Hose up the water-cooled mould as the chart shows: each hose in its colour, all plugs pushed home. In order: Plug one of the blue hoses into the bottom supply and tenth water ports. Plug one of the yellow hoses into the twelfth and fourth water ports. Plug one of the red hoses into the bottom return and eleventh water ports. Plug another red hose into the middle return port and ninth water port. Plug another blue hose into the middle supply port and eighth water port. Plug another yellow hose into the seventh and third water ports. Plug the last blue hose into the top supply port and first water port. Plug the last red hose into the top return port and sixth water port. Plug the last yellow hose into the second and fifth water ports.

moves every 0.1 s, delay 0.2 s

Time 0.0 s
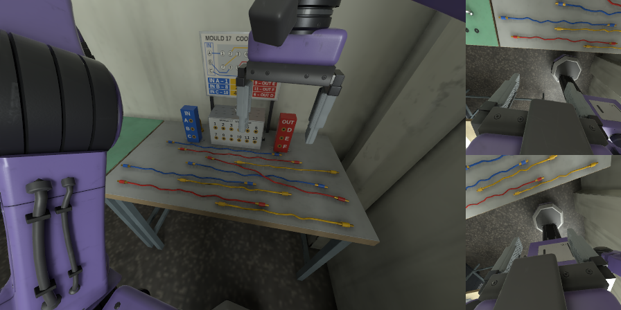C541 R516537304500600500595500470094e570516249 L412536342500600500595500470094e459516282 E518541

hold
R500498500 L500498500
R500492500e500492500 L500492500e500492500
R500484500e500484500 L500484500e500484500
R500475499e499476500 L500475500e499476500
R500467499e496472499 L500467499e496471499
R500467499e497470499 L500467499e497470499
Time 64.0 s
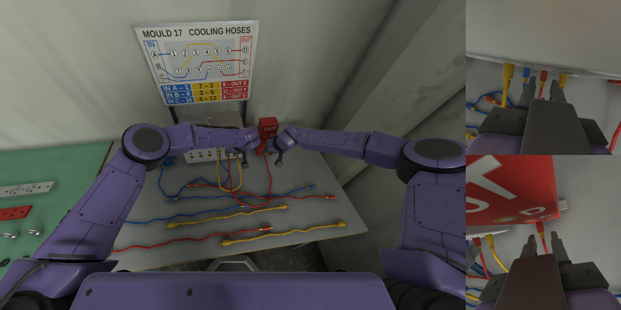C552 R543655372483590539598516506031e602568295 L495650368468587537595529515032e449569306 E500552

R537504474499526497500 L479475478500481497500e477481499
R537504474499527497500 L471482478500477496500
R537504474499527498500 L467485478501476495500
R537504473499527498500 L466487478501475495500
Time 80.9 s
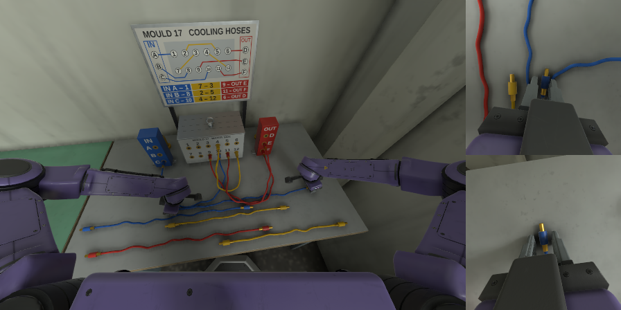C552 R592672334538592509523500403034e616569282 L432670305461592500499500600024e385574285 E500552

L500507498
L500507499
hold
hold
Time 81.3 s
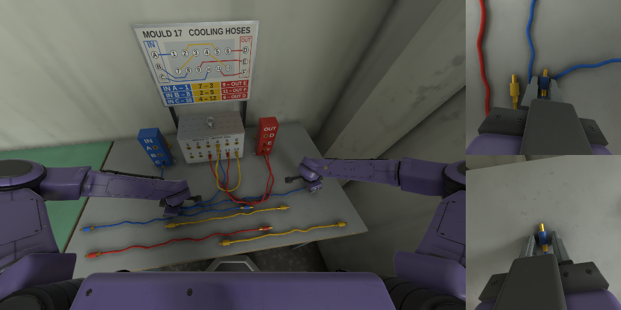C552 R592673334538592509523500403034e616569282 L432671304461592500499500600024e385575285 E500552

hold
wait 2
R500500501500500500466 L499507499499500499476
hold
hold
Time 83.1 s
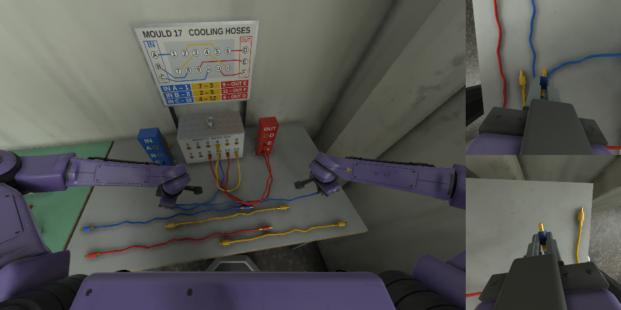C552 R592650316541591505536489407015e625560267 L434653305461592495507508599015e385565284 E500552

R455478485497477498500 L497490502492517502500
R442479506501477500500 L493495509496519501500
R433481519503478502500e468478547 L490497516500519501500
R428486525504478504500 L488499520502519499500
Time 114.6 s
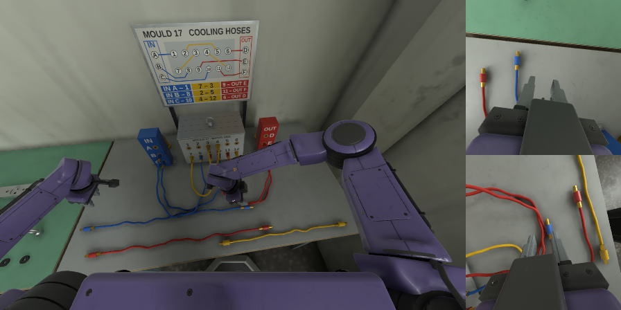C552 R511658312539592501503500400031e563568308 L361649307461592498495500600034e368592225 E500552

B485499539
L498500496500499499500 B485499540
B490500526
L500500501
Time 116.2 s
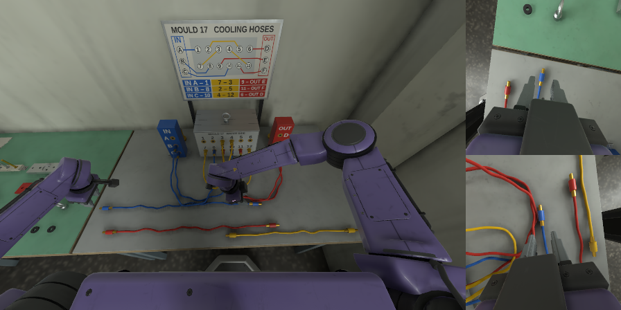C552 R511658312539592501503500400031e563568308 L361649307461592498495500600034e368592226 E500552

L501501500
L501509500
L500518500
L500527500
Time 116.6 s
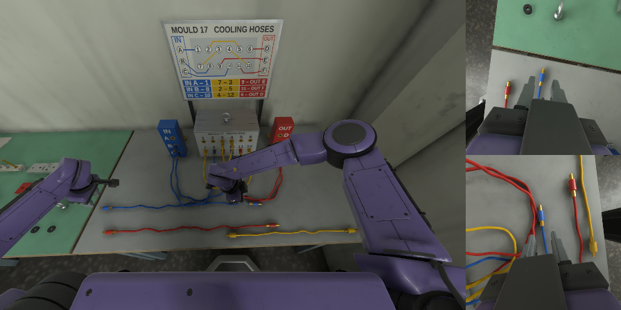C552 R511658312539592501503500400031e563568308 L361649307461592498495500600034e368592225 E500552

L500531501
L501527501
L501521500
hold
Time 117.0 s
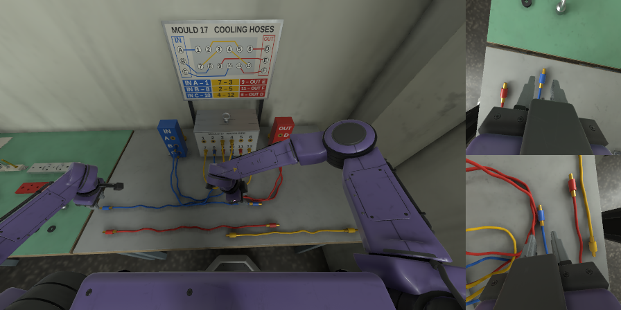C552 R511658312539592501503500400031e563568308 L361657307461592498495500600034e368593227 E500552

hold
hold
L500501500
hold
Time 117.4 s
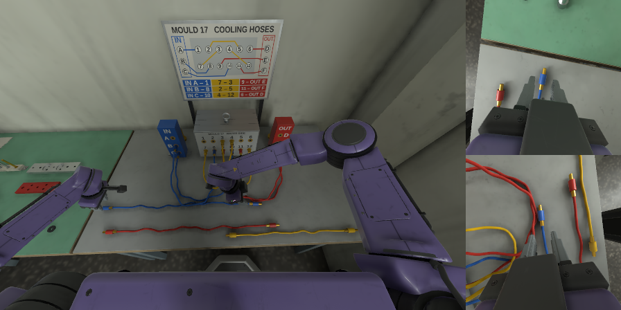C552 R511658312539592501503500400031e563568308 L361661307461592498495500600034e368593228 E500552

hold
L500500500500500501500
hold
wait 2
L500508500
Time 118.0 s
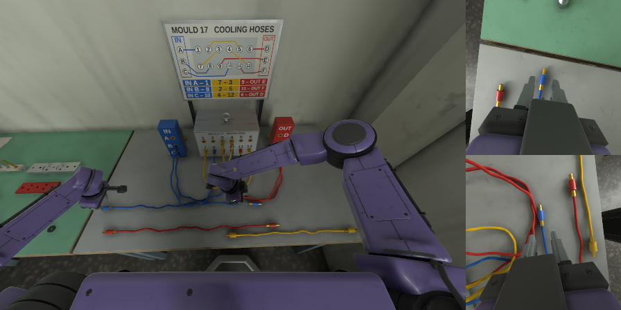C552 R511658312539592501503500400031e563568308 L361662307461592498495500600034e367593228 E500552

L499517500500501499500
L499525500e501506503
L499528500e502508504
L500524500500501500500
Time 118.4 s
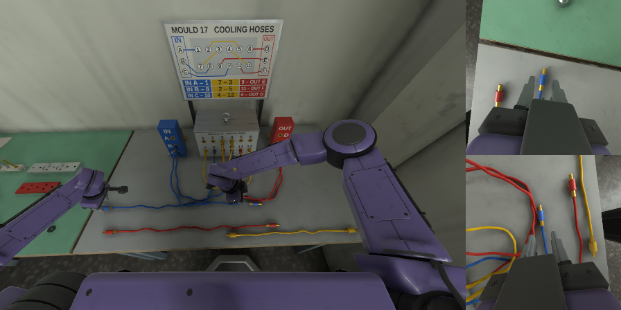C552 R511658312539592501503500400031e563568308 L361663307461592498495500600034e367593228 E500552

L500518500
L501511500
hold
hold
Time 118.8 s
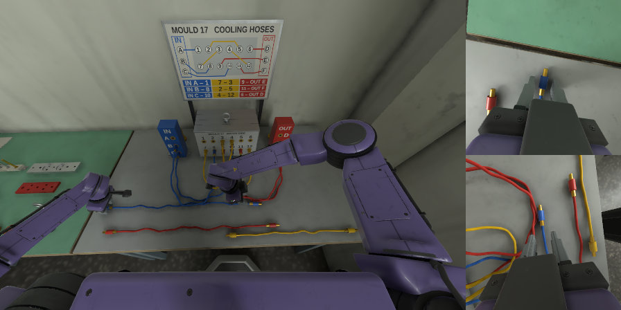C552 R511658312539592501503500400031e563568308 L361671307461592498496501600034e368595230 E500552

hold
hold
L500501500500500500466
hold
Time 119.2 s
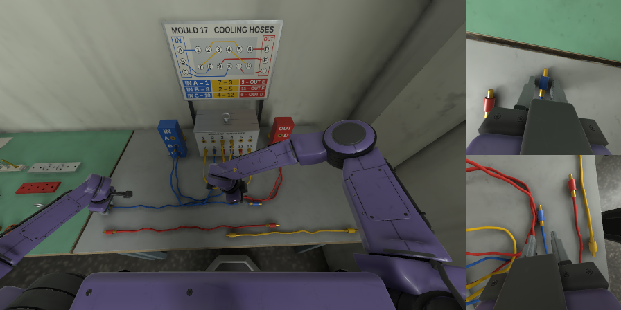C552 R511658312539592501503500400031e563568308 L361672307461592498496500600034e368595230 E500552

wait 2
L500500500
L499493499
L496485496
L486482488
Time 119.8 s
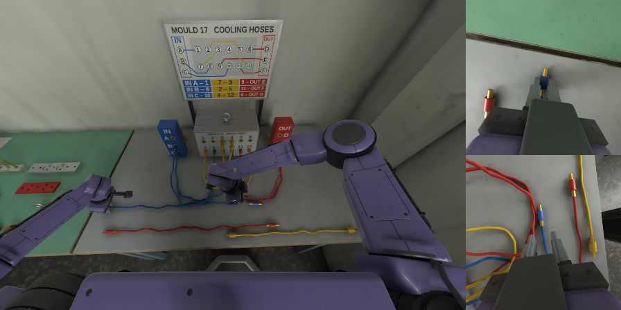C552 R511658312539592501503500400031e563568308 L361672307461592499496500600016e368595230 E500552

L475483478500500500500
L469489472
L469493472
L475496478
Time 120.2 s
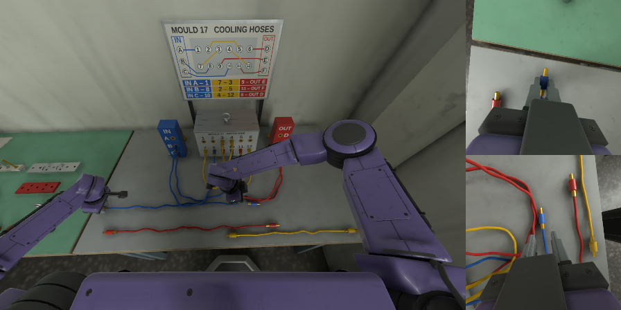C552 R511658312539592501503500400031e563568308 L358668304461592499496500600016e368595224 E500552

L483497485
L490498492
hold
hold
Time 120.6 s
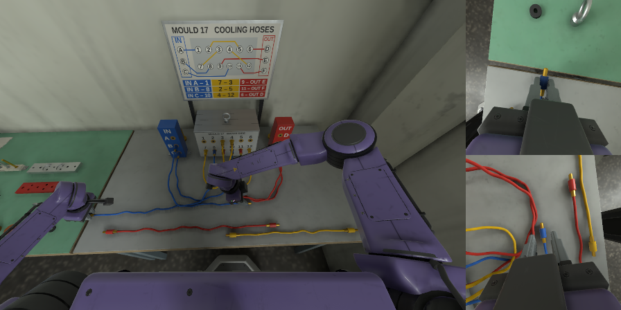C552 R511658312539592501503500400031e563568308 L350666297461592499496500600016e371598216 E500552

hold
hold
hold
R499507501500500500503
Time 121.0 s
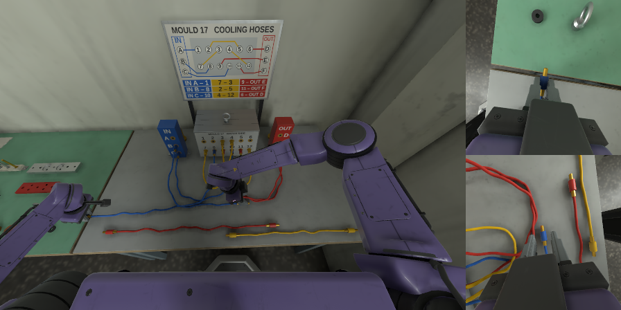C552 R511658312539592501503500400031e563568308 L348666296461592498496500600016e371598215 E500552

R498516502500501500500
R497525502
R497531503
R498531502500501501500
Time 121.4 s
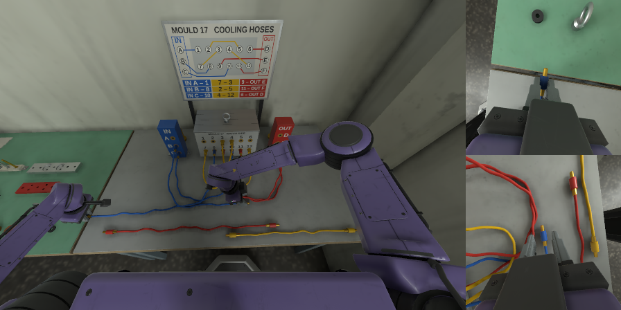C552 R510660313540592501503500400034e563569308 L348666296461592498496500600016e371598215 E500552

R499528501
R500522500
R500516500
R500510500
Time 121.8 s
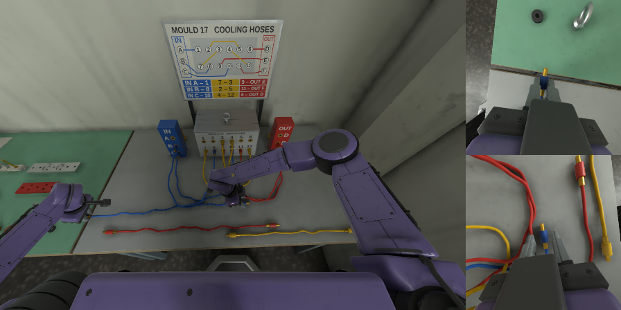C552 R510670313539592500502500400034e560575308 L348666296461592498496500600016e371598215 E500552

hold
hold
hold
R500501500500500500466
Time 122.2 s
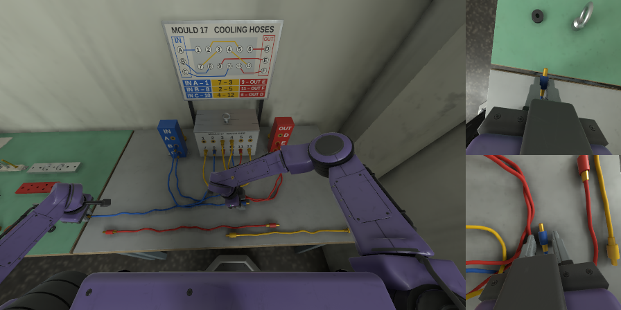C552 R510673313539592501501500400034e560578308 L348666296461592498496500600016e371598215 E500552

hold
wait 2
R500499500 L501499500
R499491500 L502491500500502500500e502502496
R496479500500499500500 L504481501500505500500
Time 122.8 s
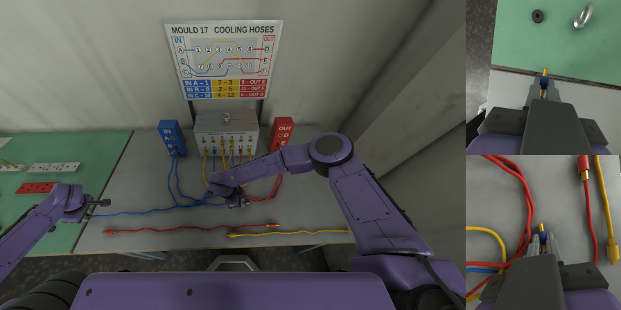C552 R510673313539592501501500400015e559578308 L348666296461592499496500600016e371598215 E500552

R494463497500497500500 L508466503500509500500
R493450493500494500500 L512455505500513500500
R493442489500489499500 L519451511501517500500
R493441489501484499500 L526454518501520500500
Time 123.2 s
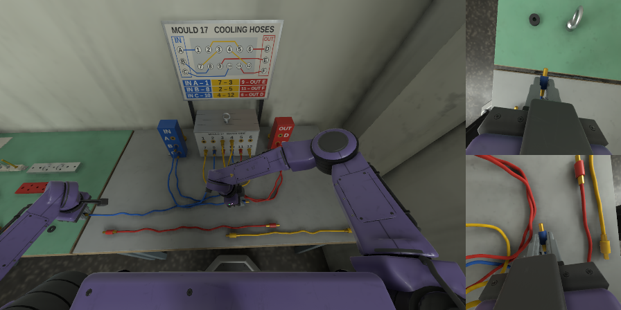C552 R509666313539592501503500400015e560574308 L350660296461592501502500600016e372598213 E500552

R490450495501479499500 L533465525502522500500
R488460504502477499500 L538476531502523500500
R484472515502475499500 L541485535503524500500e493494520
R482480522502475500500 L543490538503524499500e492494523
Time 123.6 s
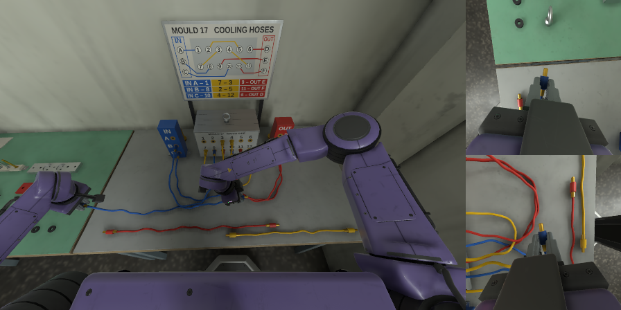C552 R506649310538592509521501402015e560562307 L358646302462592510523498597016e371594213 E500552

R480485527503475501500 L544492538503524499500e492492526
R479487528503475501500 L545493538503524499500e492489528
R479488528503474501500 L545493538503524498500e493486532
R479488528503474502500 L545493538503524498500
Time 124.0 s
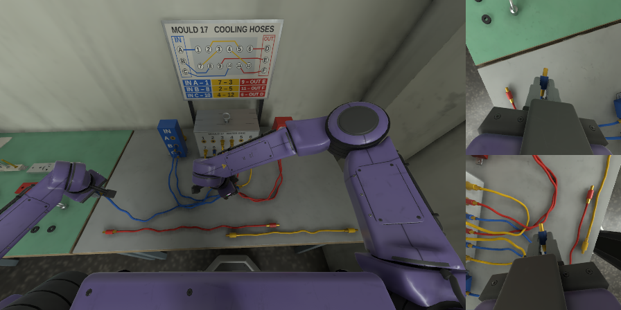C552 R501642316535592520543503410015e557555305 L369643312466592521544496590015e369592219 E500552

R478488528503474502500 L545493538503524498500
R478488529503475502500 L545493538503524497500
R478489529503475502500 L545493538503523497500
R477490530503475503500 L545493538503523497500
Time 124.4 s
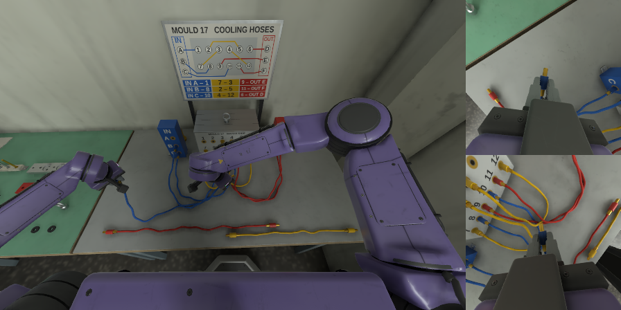C552 R493638325525591532569507427015e555552304 L385641326475591532568493573015e366586230 E500552

R475493531502474503500 L546493537503523497500
R473497534502474503500 L546493537502524497500
R470503537502474503500 L546493537502524497500
R468507540502474503500 L546493537502524496500
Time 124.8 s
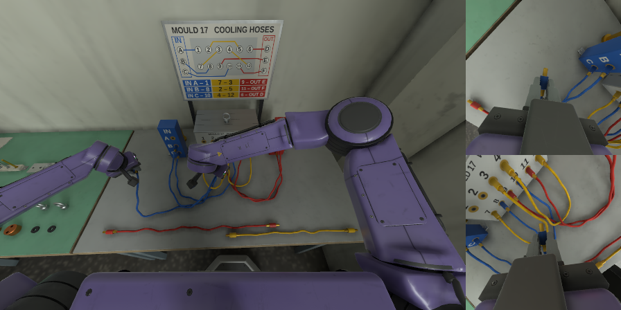C552 R486636335513591540585510449015e555552304 L399639338486591539584490554015e366575243 E500552

R466511543501475503500 L546493537502524496500
R464513544501475504500 L546493537502524496500
R464514544501475504500 L546494537502523496500
R465514544502475504500 L543494537502522497500
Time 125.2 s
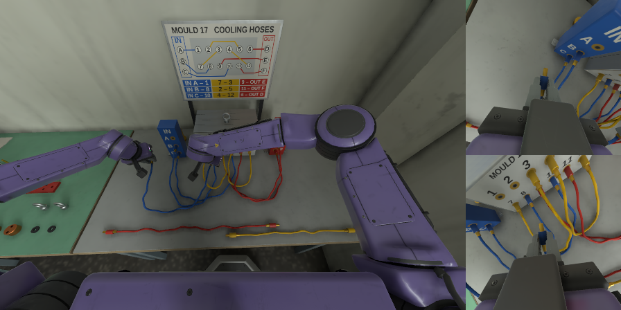C552 R476638347499591542596513474015e553557305 L413637349499591542594487530015e369564256 E500552

R472513543501480503500 L535496536501517497500
R479511540501485503500 L524499534501512498500
R488508531 L513501527
R493506522 L505501520501503499500
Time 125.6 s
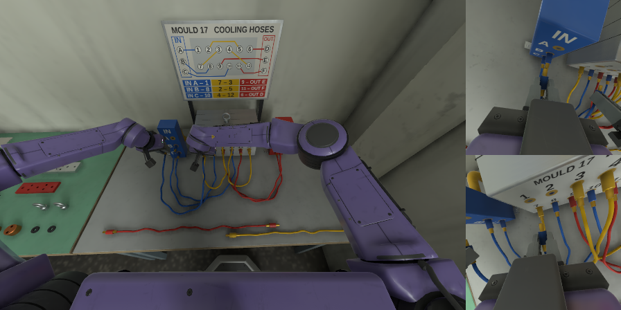C552 R465642361486590541599516499015e547566306 L425636360511590542598484509015e376559269 E500552

hold
L500500505
hold
hold
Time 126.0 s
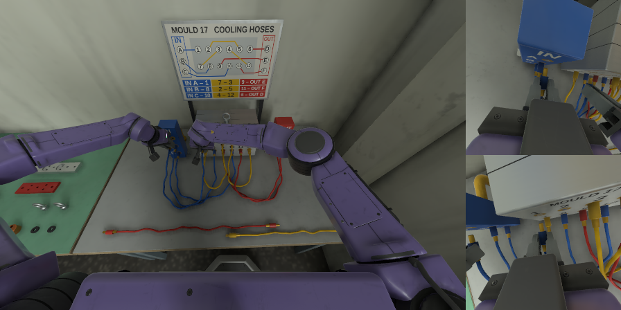C552 R463644368482590540598517504015e543572306 L428636366514590542598483505015e380559275 E500552

hold
R501500503 L500500503500501500500
R501499506499499500500 L500499505
R501499508 L500499507
R501499508 L500499508500501500500
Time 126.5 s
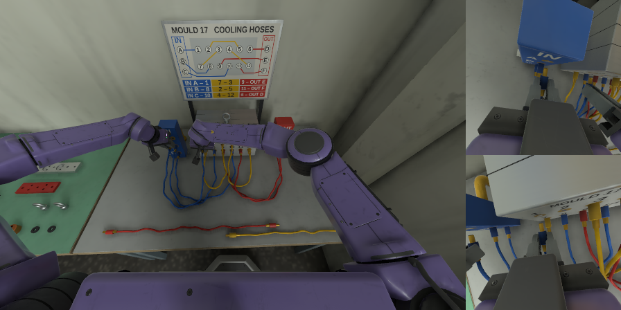C552 R463644368482590541598518504015e543572306 L428636367514590542598482504015e380559275 E500552

R501500508 L500500507
R500500508 L500500507
R500500509 L500499508
R500499510 L500499510
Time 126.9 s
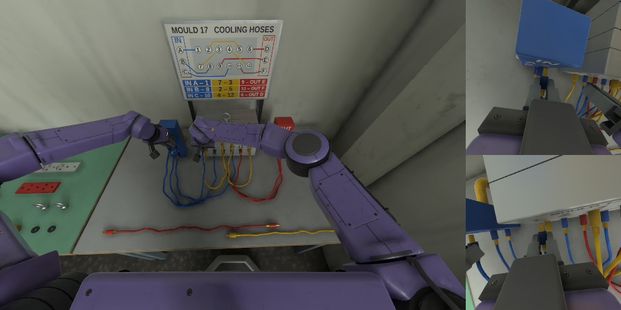C552 R463644371482590540598518505015e542573305 L427636369515590542598482503015e381559277 E500552

R500499510 L499499511
R500500512 L499500512
R499500513 L499500512
R499500514 L499500513
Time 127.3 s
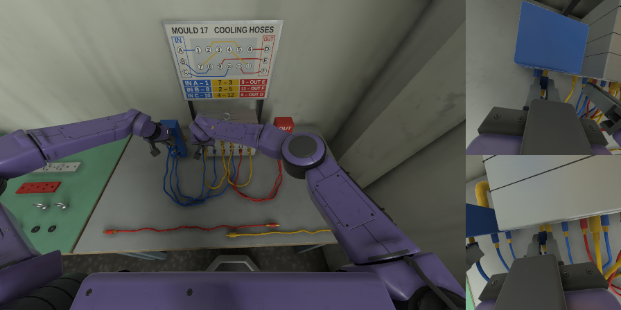C552 R463644374482590539598517505015e540575306 L427636372515590541598482503015e383559280 E500552

R499500512 L499500512
R499500513 L499500514
R499500515 L499500515
R499500516 L499500516
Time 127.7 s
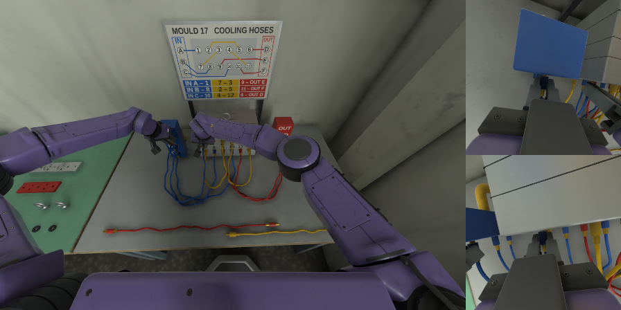C552 R463644376482591538598517504015e537576306 L427636375515590541598482503015e384559282 E500552

hold
hold
R500501509 L499501508
R500501505 L500501505
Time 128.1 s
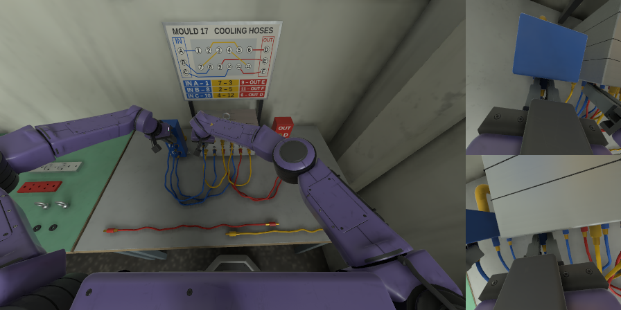C552 R463644378483591538598517504015e535577305 L427636376515590540598483503015e385560284 E500552

R500500502 L499501501
R500500500 L499501499
R500500501 L499500501
R500500502 L500500503
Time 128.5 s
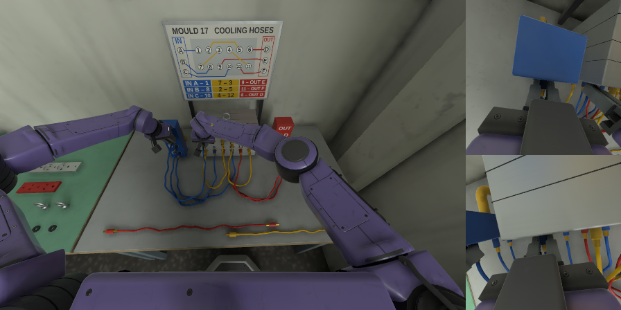C552 R463644377482590539598517504015e536577305 L427636375515590541598483503015e384559282 E500552

R500500503 L500500503
hold
hold
hold
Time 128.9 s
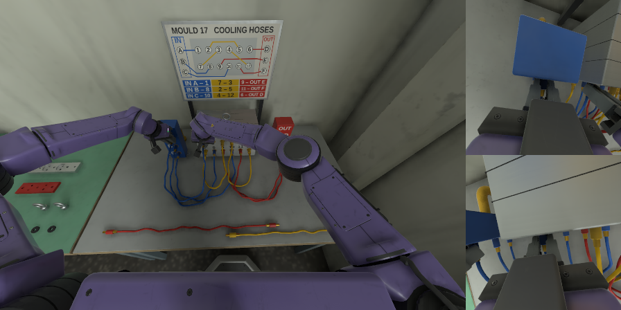C552 R463644376482590539598518505015e537576305 L427636375515590541598482503015e384559281 E500552

R500500503501500500516 L500500503500500500516
hold
hold
hold
